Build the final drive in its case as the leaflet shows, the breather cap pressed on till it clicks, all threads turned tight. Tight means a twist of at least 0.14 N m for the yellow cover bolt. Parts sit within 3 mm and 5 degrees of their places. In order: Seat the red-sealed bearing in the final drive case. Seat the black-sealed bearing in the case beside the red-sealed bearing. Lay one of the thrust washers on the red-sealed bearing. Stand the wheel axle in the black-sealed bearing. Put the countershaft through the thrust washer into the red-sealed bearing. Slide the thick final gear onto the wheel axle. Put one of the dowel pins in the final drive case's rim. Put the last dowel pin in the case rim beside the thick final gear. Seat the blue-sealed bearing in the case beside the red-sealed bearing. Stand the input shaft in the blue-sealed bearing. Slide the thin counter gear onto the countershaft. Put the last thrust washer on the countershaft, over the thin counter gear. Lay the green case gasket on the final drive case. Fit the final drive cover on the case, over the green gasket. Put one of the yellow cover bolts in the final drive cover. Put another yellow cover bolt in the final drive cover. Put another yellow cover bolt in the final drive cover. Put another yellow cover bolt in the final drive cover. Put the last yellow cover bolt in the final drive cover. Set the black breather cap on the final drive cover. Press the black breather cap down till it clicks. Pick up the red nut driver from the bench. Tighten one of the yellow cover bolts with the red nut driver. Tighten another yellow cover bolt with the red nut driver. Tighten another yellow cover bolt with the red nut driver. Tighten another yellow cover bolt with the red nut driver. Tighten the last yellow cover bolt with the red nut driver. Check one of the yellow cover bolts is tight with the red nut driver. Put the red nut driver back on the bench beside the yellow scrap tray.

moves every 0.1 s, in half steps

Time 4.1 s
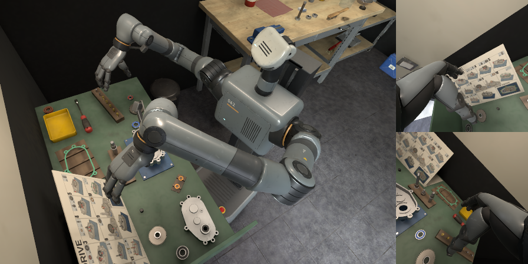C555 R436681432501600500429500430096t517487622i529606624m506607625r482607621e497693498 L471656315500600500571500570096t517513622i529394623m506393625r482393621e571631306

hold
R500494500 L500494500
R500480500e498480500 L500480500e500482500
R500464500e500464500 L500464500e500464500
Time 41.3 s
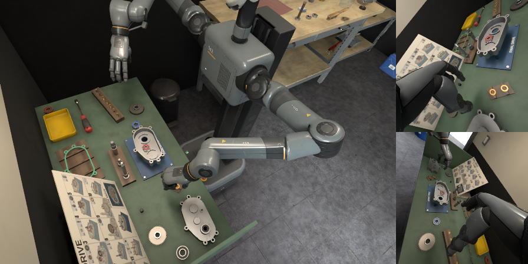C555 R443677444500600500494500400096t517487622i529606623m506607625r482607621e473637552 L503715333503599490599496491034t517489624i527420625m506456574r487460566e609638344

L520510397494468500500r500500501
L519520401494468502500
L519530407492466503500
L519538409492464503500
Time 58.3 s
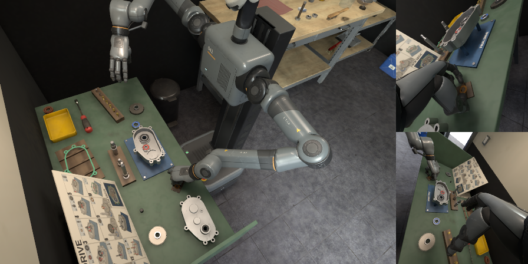C555 R443677444500600500494500400096t517487622i529606623m506607625r482607621e473637552 L508746354501600500599500485013t517474607i526433609m506456575r487460567e608652341

hold
Li500504500
Li500504500
Li500504500
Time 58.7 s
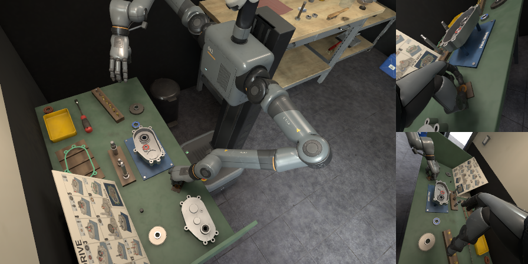C555 R443677444500600500494500400096t517487622i529606623m506607625r482607621e473637552 L508746354500600500599500485007t517470607i525438609m506456575r487460567e608652341

Lt500502500i500500501
Lt500501499i500501499m500500499r500500499
Lt501499499i500501499m500500497r500500497
Lt501498499i500503499
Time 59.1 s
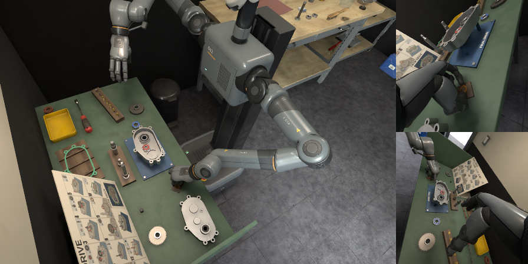C555 R443677444500600500494500400096t517487622i529606623m506607625r482607621e473637552 L508746354501600500599500485007t517471607i525438608m506456573r487460565e608652341

Lt500498500m500500497r500500497
L500498500m500500497r500500497
L500490500t500497499i500503499m500500497r500500497
L500480500m500500497r500500497
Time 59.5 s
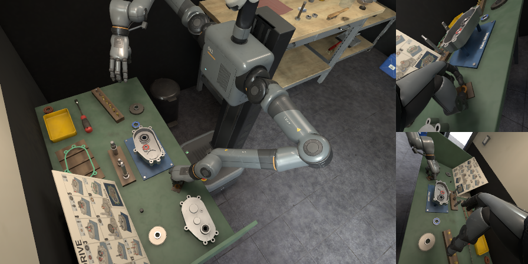C555 R443677444500600500494500400096t517487622i529606623m506607625r482607621e473637552 L508744354500600501599500485007t517471607i525439609m506456570r487460562e608652341

L500472500i500503499m500500497r500499498
L500466500
L500462500
L500470500
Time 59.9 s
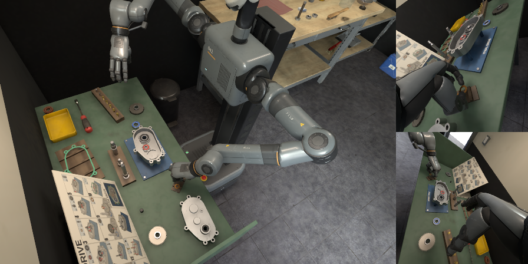C555 R443677444500600500494500400096t517487622i529606623m506607625r482607621e473637552 L508737354500600500599500485007t517471607i525439609m506456567r487459560e609646342

L500486500
L500496500
hold
hold
L494492504500502500500
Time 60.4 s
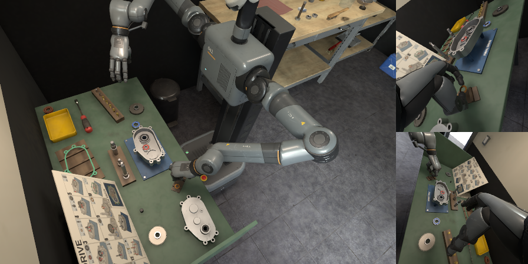C555 R443677444500600500494500400096t517487622i529606623m506607625r482607621e473637552 L508736354501600500599500485007t517471607i525439609m506456567r487459560e610645343

L485482509500504500500
L477470516500508498500
L470462522500510498500
L462452529500512498500
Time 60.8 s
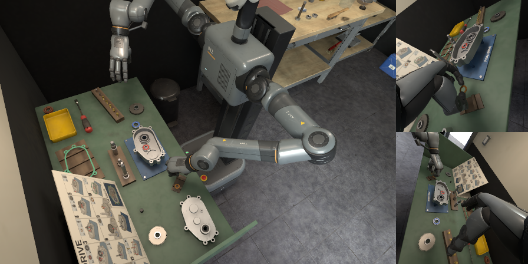C555 R443677444500600500494500400096t517487622i529606623m506607625r482607621e473637552 L504731357501600500598499481007t517471607i525439609m506456567r487459560e607645341

L453444535498516498500
L445444542498518498500t501498500i500502500r500500499
L436454547500516496500
L428476551500516496500t500497501i500503501m500500508r500501507
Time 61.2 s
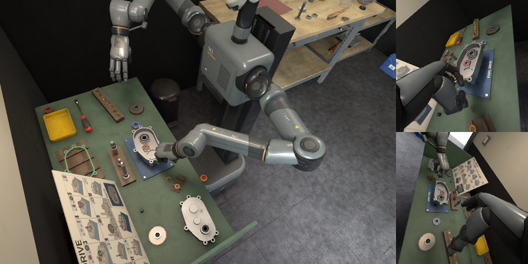C555 R443677444500600500494500400096t517487622i529606623m506607625r482607621e473637552 L492719366503600499595497468002t518468606i525443608m506456567r487459559e598651337

L424496552500516498500t500496501i500504501e411554481
L426512553500516498500i500504501
L445516540500512498500t500496500i500505500m500500502
L475508518500506500500t500496500
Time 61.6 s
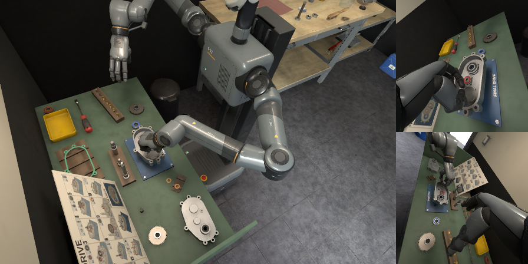C555 R443677444500600500493500400096t517487622i529606623m506607625r482607621e473637552 L477720376506600499590494458000t518464607i524447609m506456575r487460567e579662334

L498502504
Lt500496500
Lt500496500
Lt500499499i500503499m500500499r500500499
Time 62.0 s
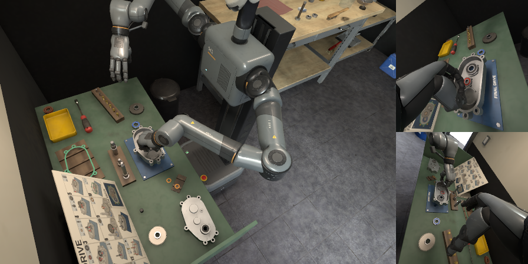C555 R443677444500600500494500400096t517487622i529606623m506607625r482607621e473637552 L476720377505600499590495457000t517460608i524448609m506456575r487460567e578663335

Lt500499498i500504498m500500497r500500497
L504496494500496500500t500501499i500501499m500500498r500500498
L513490485500492500500t500507501i501492500m500501500r500500499
L520482475500486502500t500512500i501485500m500500502r500500502
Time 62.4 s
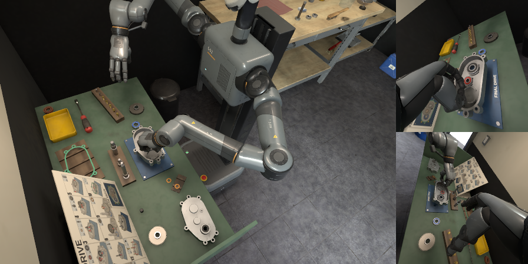C555 R443677444500600500494500400096t517487622i529606623m506607625r482607621e473637552 L477719375505600499591495460000t517462607i524448609m506456573r487460565e580661334

L524478470500482502500t500512501i501485500
L535478457500478502500
L545482441500474502500t500504500
L547506439500472502500
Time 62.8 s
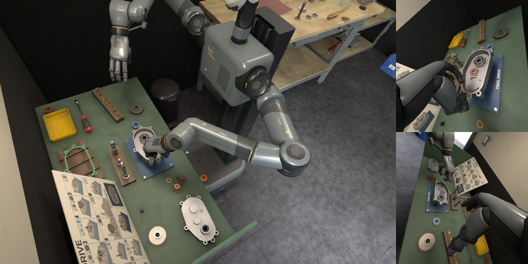C555 R443677444500600500494500400096t517487622i529606623m506607625r482607621e473637552 L485715366504600500597496476013t517474608i526433609m506456575r487460567e592654336

L540538449500472502500
L529564460500470502500
L522574468500468502500
L520572473500470502500
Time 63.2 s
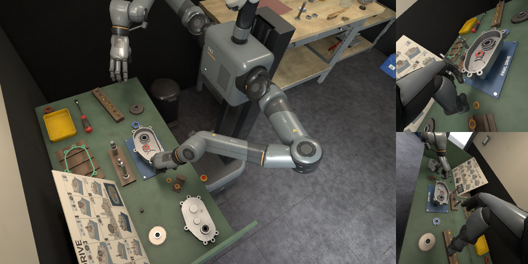C555 R443677444500600500494500400096t517487622i529606623m506607625r482607621e473637552 L491725357502600500600498495013t517475608i526433609m506456575r487460567e600654338

L520564479500474502500
L515548483498480502500
L511534489498488502500
L504520494500494502500
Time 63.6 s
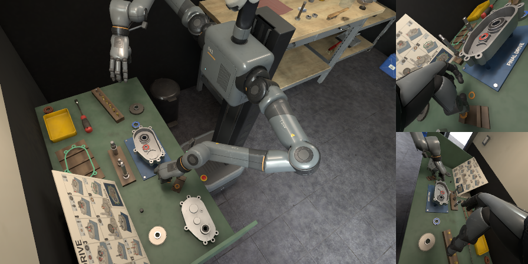C555 R443677444500600500494500400096t517487622i529606623m506607625r482607621e473637552 L495738353501600500599499514013t517475608i526433609m506456575r487460567e603660338

hold
hold
hold
hold
L500512498
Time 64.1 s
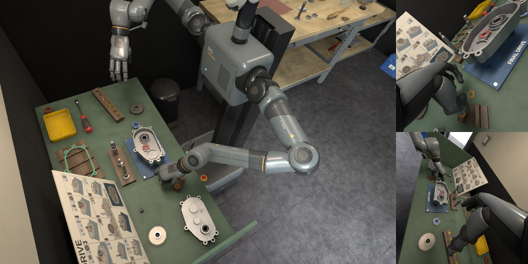C555 R443677444500600500494500400096t517487622i529606623m506607625r482607621e473637552 L495739352500600500599500515013t517475608i526433609m506456575r487460567e603661339

L502524498
L502532500
L502532500500498498500
L500528500
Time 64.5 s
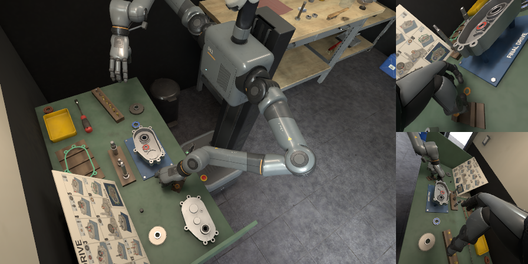C555 R443677444500600500494500400096t517487622i529606623m506607625r482607621e473637552 L495745352501600501599499515013t517475608i526433609m506456575r487460567e602665339

L500522500
L502518500e496506500
L502516500
L500508500
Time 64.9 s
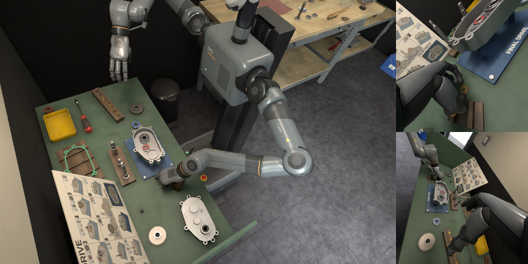C555 R443677444500600500494500400096t517487622i529606623m506607625r482607621e473637552 L495748352501600500599499515013t517474607i526433609m506456575r487460567e601667339

hold
hold
Lt501498501i500503500
Lt500496501i499505500
hold
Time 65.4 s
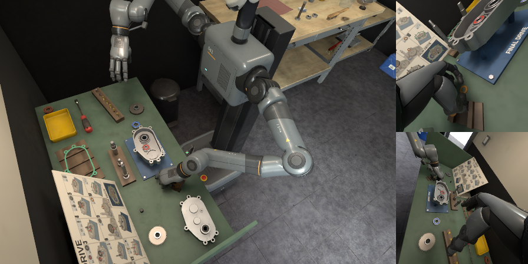C555 R443677444500600500494500400096t517487622i529606623m506607625r482607621e473637552 L495748352501600500599499515011t517473607i526435609m506456575r487460567e601667339

Lt500496500i499505500
Li499505500
Li499505500
L500504498t500498500i499505500
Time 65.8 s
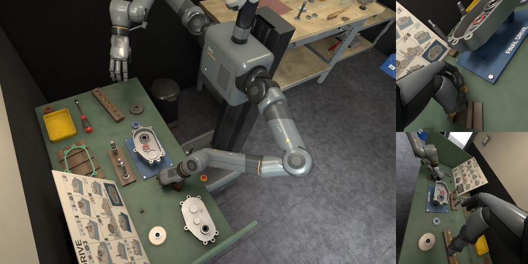C555 R443677444500600500494500400096t517487622i529606623m506607625r482607621e473637552 L495749352501600500599499515004t517469607i525442609m506456575r487460567e601667339

Lt500498500i500505500
Lt500497500i500505500
Lt500496500i500505500
hold
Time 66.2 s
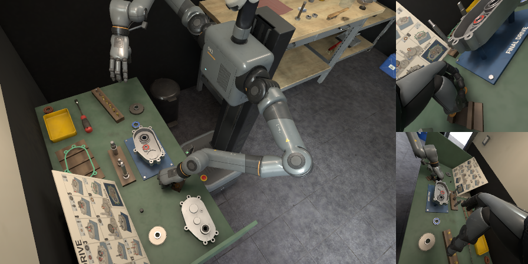C555 R443677444500600500494500400096t517487622i529606623m506607625r482607621e473637552 L495749352501600500599499515000t517466607i524448608m506456575r487460567e601667339

Lt500496501
Lt500496501
hold
Lt500496500
Lt500496500
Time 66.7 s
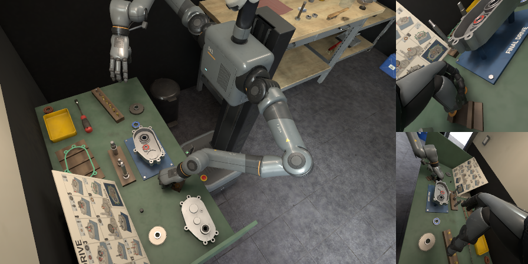C555 R443677444500600500494500400096t517487622i529606623m506607625r482607621e473637552 L495749352501600500599499515000t517461608i524449609m506456575r487460567e601667339

Lt500499499i500501499
Lt501498499i500503499m500500498r500500498
Lm500500497r500500497
hold
Lm500500497r500500497
L502496498m500500497r500500497
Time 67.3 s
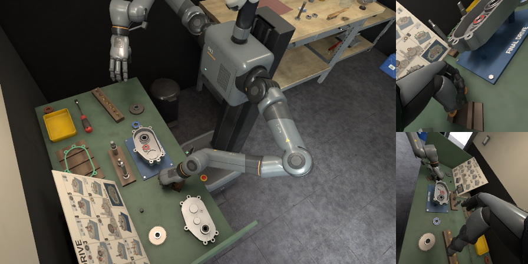C555 R443677444500600500494500400096t517487622i529606623m506607625r482607621e473637552 L495749352501600500599499515000t517461607i524450608m506456571r487460563e601667339

L502488498m500500497
L500476500m500500497r500499498
L498468502t500497499r500499498
L500462500
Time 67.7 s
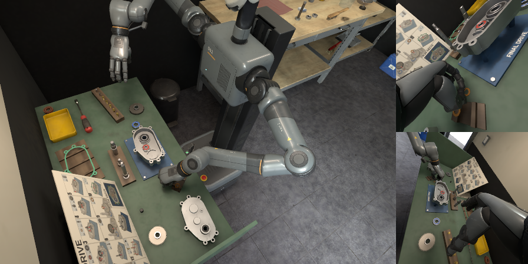C555 R443677444500600500494500400096t517487622i529606623m506607625r482607621e473637552 L495744352501600500599499515000t517461607i524450609m506456568r487459560e602664338

L500462500m500500499
L500476500
hold
Lt501498499m500500501
